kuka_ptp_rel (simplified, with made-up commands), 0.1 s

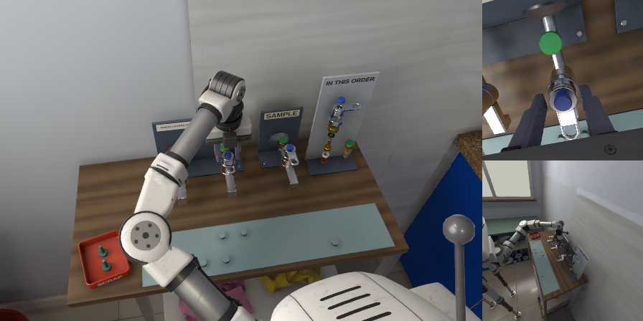R joints -40 112 78 85 69 103 140, 767 -59 128, 0 -1 -100, -16 -99 1, 39. Torso joints 622. Base. Camera 115 164 924, 60 -24 -76, -34 -94 3

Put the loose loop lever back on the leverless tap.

PTP_REL {A1 0.26, A2 0.56, A3 -0.38, A4 -0.89, A5 -0.36, A6 0.69, A7 0.31}
